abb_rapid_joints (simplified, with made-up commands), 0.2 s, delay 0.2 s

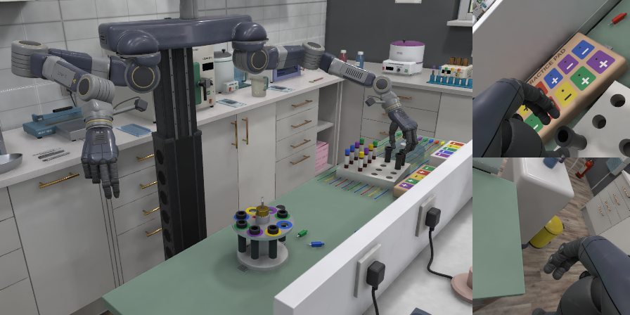R joints 106 102 -94 118 73 -52 45, 379 -438 246, 0 0 -100, 92 -39 0, 45, tips 15 17 124, 24 77 125, 7 77 126, -10 40 66, -21 39 60. L joints 86 84 -107 61 116 -41 -38, 466 595 119, 0 0 -100, -100 0 0, 37, tips 15 -21 125, 24 -73 126, 7 -73 125, -10 -40 66, -22 -39 60. Torso joints 700. Base. Camera 1278 -729 677, -75 54 -38, 59 80 -2
T_ROB_R: MoveAbsJ [105.8,101.7,-93.9,118.4,73.0,-52.0,45.4], v10, fine, tool0;
T_ROB_R: g_MoveTo 45.2;
T_ROB_R: Set_thumb [15.0,16.8,124.1];
T_ROB_R: Set_index [23.7,76.7,125.0];
T_ROB_R: Set_middle [6.8,77.4,125.7];
T_ROB_R: Set_ring [-9.7,40.3,66.3];
T_ROB_R: Set_little [-21.1,38.7,60.1];
T_ROB_L: MoveAbsJ [85.9,84.3,-106.6,61.0,115.9,-40.5,-37.9], v10, fine, tool0;
T_ROB_L: g_MoveTo 36.8;
T_ROB_L: Set_thumb [15.5,-21.2,124.6];
T_ROB_L: Set_index [23.7,-73.1,126.0];
T_ROB_L: Set_middle [6.6,-72.8,125.5];
T_ROB_L: Set_ring [-9.8,-40.2,65.8];
T_ROB_L: Set_little [-21.6,-38.7,59.9];
Set_torso [700.3];
Set_base [0.0,0.0,0.0];

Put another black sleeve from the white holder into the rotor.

T_ROB_R: g_MoveTo 45.7;
T_ROB_R: Set_thumb [15.2,16.7,124.1];
T_ROB_R: Set_middle [6.8,77.3,125.7];
T_ROB_R: Set_ring [-9.7,40.4,66.3];
T_ROB_R: Set_little [-20.8,38.6,60.1];
T_ROB_L: MoveAbsJ [85.6,83.3,-106.7,60.5,115.3,-40.0,-38.2], v50, fine, tool0;
T_ROB_L: g_MoveTo 37.2;
T_ROB_L: Set_thumb [15.3,-21.3,124.6];
T_ROB_L: Set_index [23.7,-73.2,126.0];
T_ROB_L: Set_middle [6.6,-72.9,125.5];
T_ROB_L: Set_ring [-9.8,-40.2,65.7];
T_ROB_L: Set_little [-21.4,-38.7,60.0];
Set_base [0.0,-0.1,0.0];
